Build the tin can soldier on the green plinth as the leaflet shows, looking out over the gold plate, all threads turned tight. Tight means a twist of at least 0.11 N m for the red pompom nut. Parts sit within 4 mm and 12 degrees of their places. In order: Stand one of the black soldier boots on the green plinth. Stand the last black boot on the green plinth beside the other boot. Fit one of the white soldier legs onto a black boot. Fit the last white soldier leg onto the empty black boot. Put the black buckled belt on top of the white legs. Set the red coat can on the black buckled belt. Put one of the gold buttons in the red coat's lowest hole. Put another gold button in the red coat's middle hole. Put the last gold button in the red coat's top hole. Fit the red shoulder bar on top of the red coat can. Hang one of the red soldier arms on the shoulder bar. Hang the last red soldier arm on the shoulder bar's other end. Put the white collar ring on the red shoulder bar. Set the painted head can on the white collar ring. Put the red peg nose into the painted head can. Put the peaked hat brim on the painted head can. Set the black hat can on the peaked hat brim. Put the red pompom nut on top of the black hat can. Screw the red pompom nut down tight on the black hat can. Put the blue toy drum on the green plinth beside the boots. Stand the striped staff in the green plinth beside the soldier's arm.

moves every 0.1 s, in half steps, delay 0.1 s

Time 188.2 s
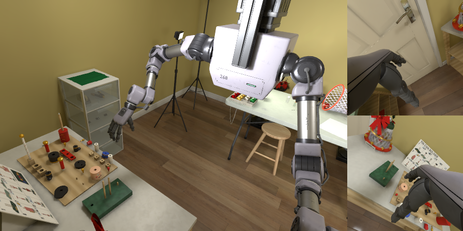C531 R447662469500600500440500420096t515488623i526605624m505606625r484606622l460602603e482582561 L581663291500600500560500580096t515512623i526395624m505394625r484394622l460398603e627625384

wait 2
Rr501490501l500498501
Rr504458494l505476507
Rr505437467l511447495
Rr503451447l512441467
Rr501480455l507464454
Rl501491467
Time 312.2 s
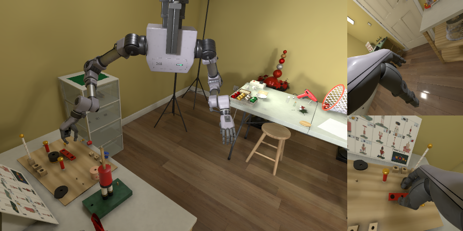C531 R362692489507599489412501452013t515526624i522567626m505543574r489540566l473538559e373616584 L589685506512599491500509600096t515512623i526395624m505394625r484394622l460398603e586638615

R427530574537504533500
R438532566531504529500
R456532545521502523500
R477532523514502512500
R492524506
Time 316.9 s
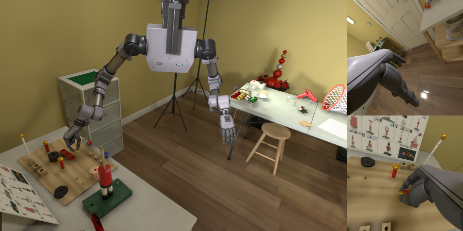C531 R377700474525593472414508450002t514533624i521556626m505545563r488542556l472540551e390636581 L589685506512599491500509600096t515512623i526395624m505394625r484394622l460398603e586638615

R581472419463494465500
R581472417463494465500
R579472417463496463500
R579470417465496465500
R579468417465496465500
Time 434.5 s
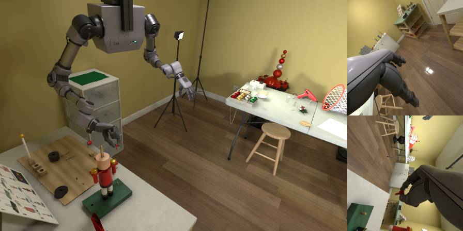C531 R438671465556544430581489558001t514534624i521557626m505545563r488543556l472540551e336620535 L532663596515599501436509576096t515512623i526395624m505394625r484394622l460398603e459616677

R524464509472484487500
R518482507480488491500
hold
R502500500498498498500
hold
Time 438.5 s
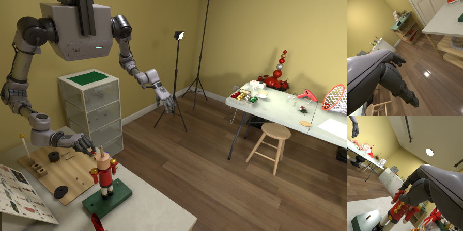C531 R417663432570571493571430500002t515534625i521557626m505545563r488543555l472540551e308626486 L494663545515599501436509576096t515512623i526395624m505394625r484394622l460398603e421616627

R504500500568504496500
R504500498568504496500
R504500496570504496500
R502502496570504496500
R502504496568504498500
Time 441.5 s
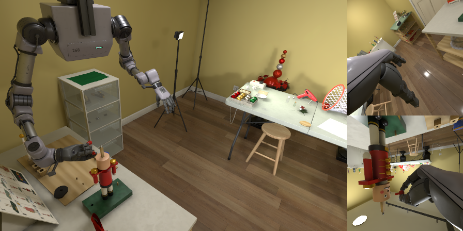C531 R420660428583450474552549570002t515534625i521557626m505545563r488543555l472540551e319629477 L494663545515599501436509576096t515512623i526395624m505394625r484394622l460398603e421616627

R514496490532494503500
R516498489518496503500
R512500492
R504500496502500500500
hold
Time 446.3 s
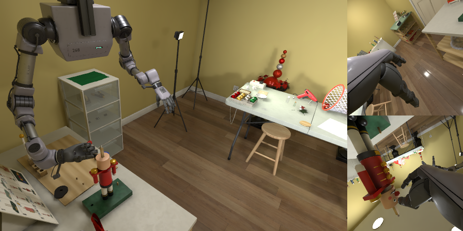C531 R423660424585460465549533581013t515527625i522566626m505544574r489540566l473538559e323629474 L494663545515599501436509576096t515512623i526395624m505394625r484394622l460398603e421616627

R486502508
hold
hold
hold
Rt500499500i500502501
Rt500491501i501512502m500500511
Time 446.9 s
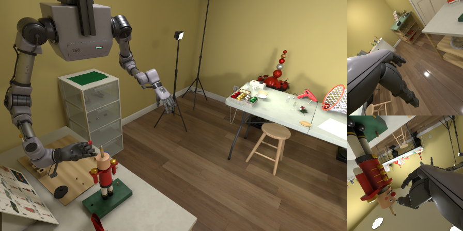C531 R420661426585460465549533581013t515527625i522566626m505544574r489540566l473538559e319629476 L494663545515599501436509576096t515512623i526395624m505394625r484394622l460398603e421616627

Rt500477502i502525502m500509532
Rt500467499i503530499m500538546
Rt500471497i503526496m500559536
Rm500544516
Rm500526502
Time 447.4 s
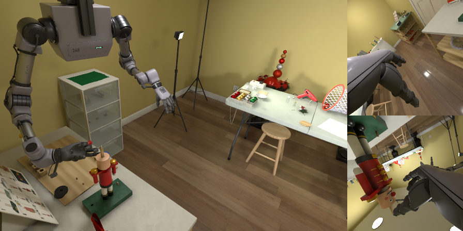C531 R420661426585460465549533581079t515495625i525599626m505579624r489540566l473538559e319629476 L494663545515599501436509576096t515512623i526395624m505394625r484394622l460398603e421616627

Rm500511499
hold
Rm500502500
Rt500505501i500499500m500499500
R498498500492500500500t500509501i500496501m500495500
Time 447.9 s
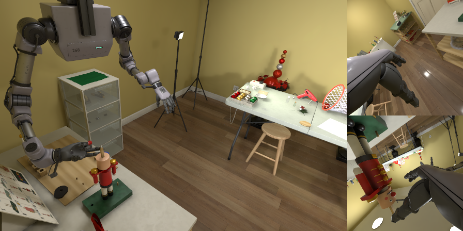C531 R420661426585460465549533581096t515489623i526605625m505606625r489540566l473538559e319629476 L494663545515599501436509576096t515512623i526395624m505394625r484394622l460398603e421616627

R494492500480500499500t500511501i499493501m500492500
R488492500462500501500t500506500i499491500m500490500
R486494500446500500500t500505500i499490500m500489500
R484500499436498500500t500504500i500496500m500495500
R484506501434496500500t500502500m500499500
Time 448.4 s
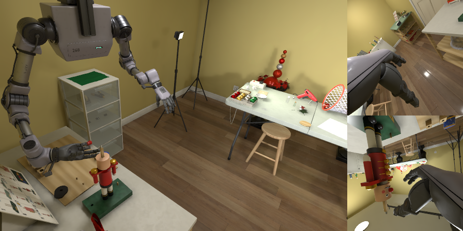C531 R417659426585450484548562562076t515501624i525592625m505592625r489540566l473538559e316627475 L494663545515599501436509576096t515512623i526395624m505394625r484394622l460398603e421616627

R484510503434494498500t500507500i500497500m500498500r500500499l500500499
R486514504432494498500t500501500i500498500r500499500l500500501
R486516504432492498500r500500501l500500501
R486518504430490498500i500499500r500500501
R486518502432486496500i500499500
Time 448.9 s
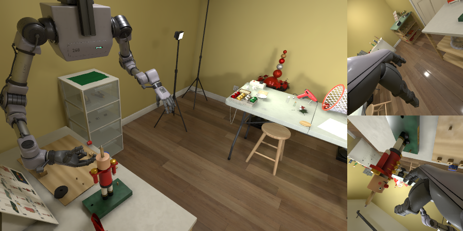C531 R413662429584449520547586521072t515504624i525591625m505591625r489540566l473538560e315626473 L494663545515599501436509576096t515512623i526395624m505394625r484394622l460398603e421616627

R486520504432486496500
R486520504432484496500
R486522504434482496500
R486522502434480496500
R486522504436480496500
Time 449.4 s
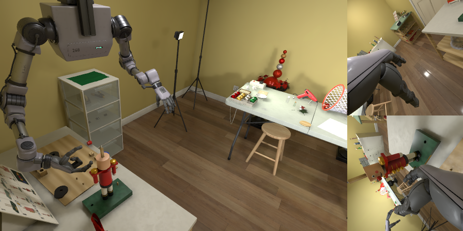C531 R409669431576472559551581472072t515504624i524590625m505590625r489540567l473538560e316626471 L494663545515599501436509576096t515512623i526395624m505394625r484394622l460398603e421616627

R484522505436478496500
R484522503434476496500
R486522504436474496500
R486524504436472496500
R484526503438470496500
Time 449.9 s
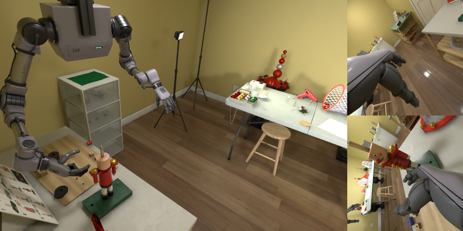C531 R403678433557517580566549442072t515504624i524590625m505590625r489540567l473538560e316626470 L494663545515599501436509576096t515512623i526395624m505394625r484394622l460398603e421616627

R482526503438468496500
R484526501438466496500
R482526501440464496500
R480528501440464498500
R478528499442462498500
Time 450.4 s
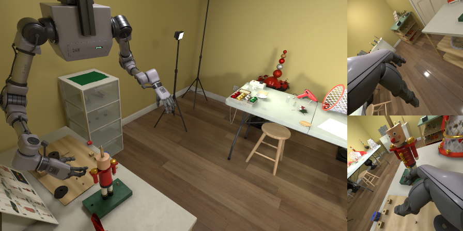C531 R397687433533561571585513449072t515504624i524590625m505590625r489540567l473538560e316626472 L494663545515599501436509576096t515512623i526395624m505394625r484394622l460398603e421616627

R478528497444462498500
R476530493444460498500
R474530491446458500500
R470530487446456500500
R467532481446454500500
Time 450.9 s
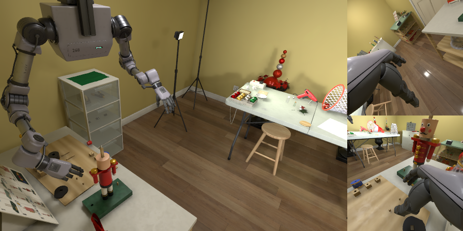C531 R389696429512591539599494484072t515504624i524590625m505590625r489540567l473538560e316627475 L494663545515599501436509576096t515512623i526395624m505394625r484394622l460398603e421616627

R461534475448454502500
R457530467452456502500
R455526458460460503500
R465526465472472503500
R483526483486486502500
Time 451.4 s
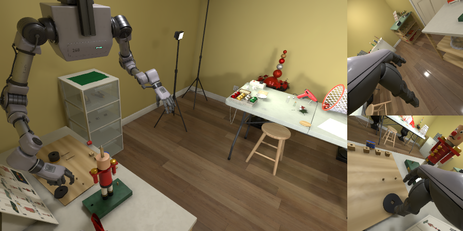C531 R378704419502600503597497523072t515504624i524590625m505590625r489540567l473538560e316627473 L494663545515599501436509576096t515512623i526395624m505394625r484394622l460398603e421616627

R492520496494494500500
hold
R500502498
hold
hold
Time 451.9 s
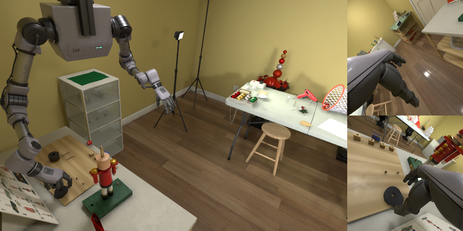C531 R377707418502600501597498526072t515504624i524590625m505590625r489540567l473538560e317627473 L494663545515599501436509576096t515512623i526395624m505394625r484394622l460398603e421616627

hold
R500514506500496500500
R498528512500492500500
R498538514500494500500
R498542512
R498536510
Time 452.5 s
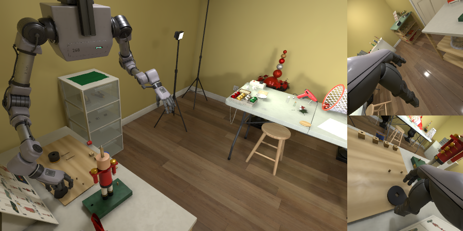C531 R377714421502600501596498529072t515504624i524590625m505590625r489540567l473538560e321628473 L494663545515599501436509576096t515512623i526395624m505394625r484394622l460398603e421616627

R500526508
R500514502
hold
R498506500500500502500t500505500i500497500m500496501
Rt500506500i500495500m500495501
Rt500506500
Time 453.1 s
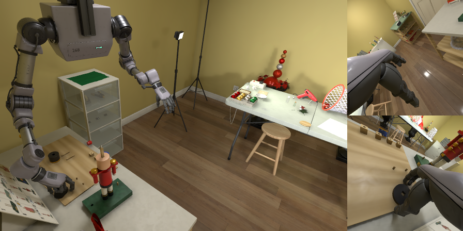C531 R377718422502600501595497530070t515504624i524588625m505590625r489540567l473538560e323629473 L494663545515599501436509576096t515512623i526395624m505394625r484394622l460398603e421616627

Rt500501500i500495500
Ri500495500
Ri500495500m500495500
Ri500495500m500495500
Ri500495500
Rm500495500
Rm500495500
hold
Rm500495500
hold
Ri500499500m500495500
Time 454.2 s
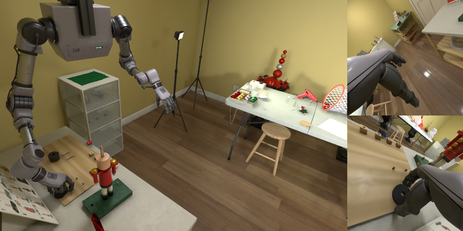C531 R377718422503600501595497530065t515503624i524583625m505582625r489540567l473538560e323629473 L494663545515599501436509576096t515512623i526395624m505394625r484394622l460398603e421616627

Rm500495500
hold
Ri500499500m500496500
Rm500496500
hold
Rm500496500
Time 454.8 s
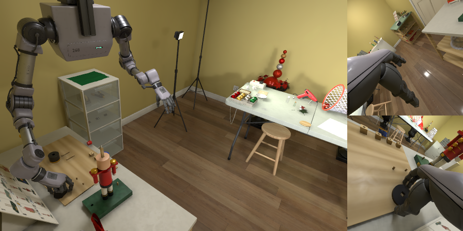C531 R377718422503600501595497530062t515503624i524584625m505577625r489540567l473538560e323629473 L494663545515599501436509576096t515512623i526395624m505394625r484394622l460398603e421616627

hold
Rm500496500
hold
Ri500499500m500496500
hold
Rt500506500i500498500m500500501r500500499
Rt500513500i500495500m500497500r500500498l500500498
Rt501520500i499492500m500494499r500500497
R498506502t501521499i499491499m500492498r500500497l500500497
Rt502521499i499491499m500491498r500500497
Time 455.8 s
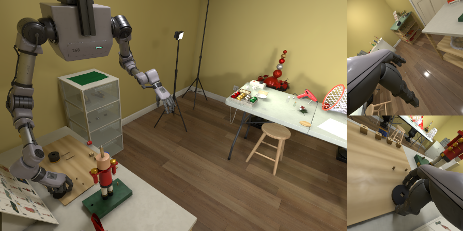C531 R377718421502600501595498530057t514506624i524581625m505576625r489540564l473538558e323629473 L494663545515599501436509576096t515512623i526395624m505394625r484394622l460398603e421616627

Ri500494500m500489498r500500497l500500498
Ri500497500r500500497l500500498
hold
R500496502t502517499i500499500m500492498r500501497l500500498
R500478502t502516499i500500501m500493499l500501498
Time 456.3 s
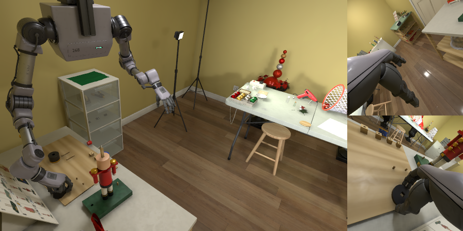C531 R377718421502600501595498530054t514507624i523577625m505575625r489540560l473538555e323629473 L494663545515599501436509576096t515512623i526395624m505394625r484394622l460398603e421616627

R506458494500508500500t502510500i500501500m500495499r500501497l500501498
R511448478500522500500t500508500r500501498l500501498
R519442465500538500500m500492498l500501498
R527434457500548500500m500491498r500502499
R532430453500552500500
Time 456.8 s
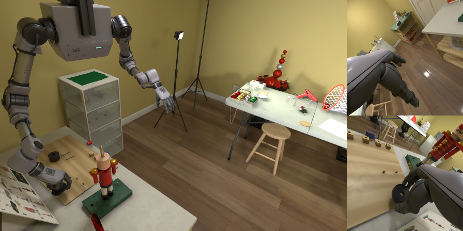C531 R380705416502600500600498510055t515508624i523579625m505577626r488542556l472539552e316627475 L494663545515599501436509576096t515512623i526395624m505394625r484394622l460398603e421616627

R536426449500556500500
R538424449500558500500
R540422447498560498500
R540420445498562500500
R542418443500564500500
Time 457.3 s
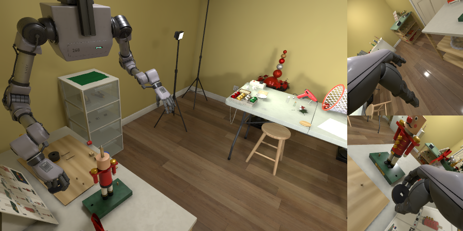C531 R389686404502600499593498462055t515508624i523579625m505576626r488543555l472539551e318628476 L494663545515599501436509576096t515512623i526395624m505394625r484394622l460398603e421616627

R546414440500566500500t499509499m500493498l500501499
R546412440500568500500
R544416443500568502500
R544416443500568502500
R548416442500570502500
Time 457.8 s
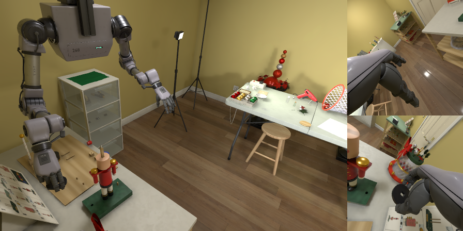C531 R400663388501600499554498416055t514508624i523579625m505577625r488543555l472540550e339632473 L494663545515599501436509576096t515512623i526395624m505394625r484394622l460398603e421616627

R548418442500570502500
R548420444500566502500
R546420446500566502500
R546422448500566502500
R546428452500562502500
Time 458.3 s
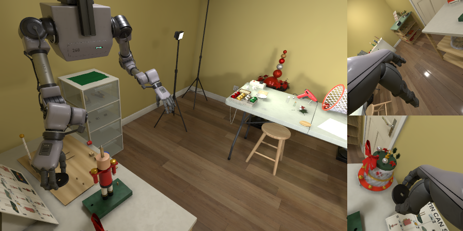C531 R412641372500600498493498400055t514508624i523579625m505577625r488543555l472540550e372623461 L494663545515599501436509576096t515512623i526395624m505394625r484394622l460398603e421616627

R537442461500552502500
R529456473500542502500
R517476485500526500500
R508490492
hold
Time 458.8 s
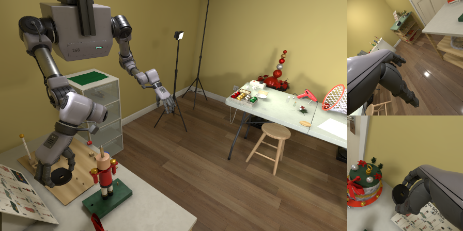C531 R421626362499600498450498414055t514508624i523579625m505577625r488543555l472540550e391605449 L494663545515599501436509576096t515512623i526395624m505394625r484394622l460398603e421616627

hold
hold
B498503500
B493512500
B486523500
B480534500
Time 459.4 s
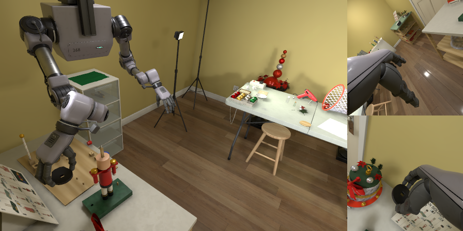C531 R421626364499600498450498413055t514508624i523579625m505577625r488543555l472540550e391605451 L495663547515599501436509576096t515512623i526395624m505394625r484394622l460398603e422616629

B474543500
B471549500
B469552500
B470551500
R500500500 B472547500
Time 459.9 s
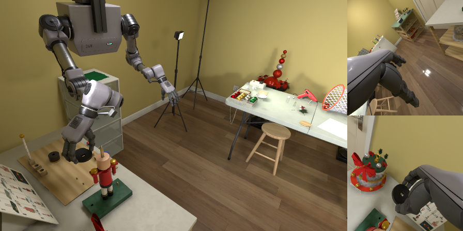C531 R429626391499600498450498413055t514508624i523579625m505577625r488543555l472540550e399605478 L502663574515599501436509576096t515512623i526395624m505394625r484394622l460398603e429616655

B476540500
B481531500
B488520500
B495509500
hold
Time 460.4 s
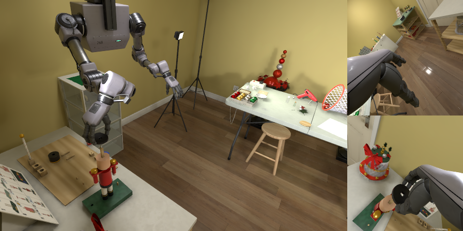C531 R436627414499600498450498413055t514508624i523579625m505577625r488543555l472540550e405605501 L509663597515599501436509576096t515512623i526395624m505394625r484394622l460398603e436616679

hold
hold
hold
hold
R500514502
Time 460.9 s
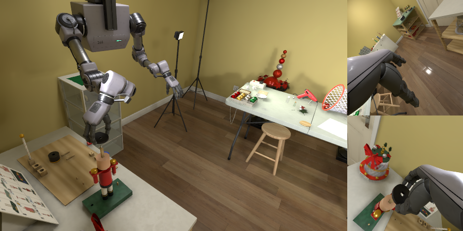C531 R436626414499600498450498413055t514508624i523579625m505577625r488543555l472540550e405605500 L509663596515599501436509576096t515512623i526395624m505394625r484394622l460398603e436616678

R500526502
R500530502
R500524500
R500516502
hold
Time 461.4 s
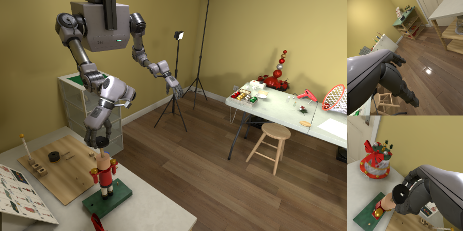C531 R436633414499600498450498413055t514508624i523579625m505577625r488543555l472540550e404607502 L509663596515599501436509576096t515512623i526395624m505394625r484394622l460398603e436616678

hold
hold
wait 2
R500500498500498502500
R500502498498494504500
R500502498498492504500
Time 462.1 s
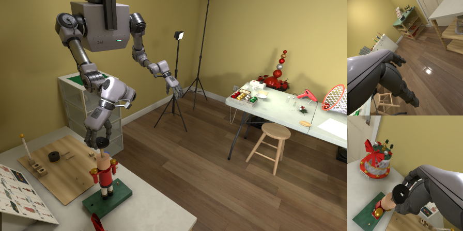C531 R436633414498600497452496412055t514508624i523579625m505577625r488543555l472540550e404607502 L509663596515599501436509576096t515512623i526395624m505394625r484394622l460398603e436616678

R498504500498492504500
R498506500
R500510500
R500510500
R500510500
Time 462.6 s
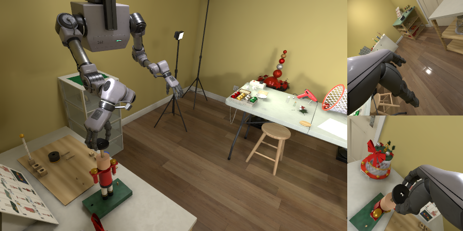C531 R435635414496600496455495411055t514508624i523579625m505577625r488543555l472540550e403609503 L509663596515599501436509576096t515512623i526395624m505394625r484394622l460398603e436616678

R500510500
R500510500t499509500i501500500m500492497
R500510500
R500510500t500509500i500498500m500492498
R500510500
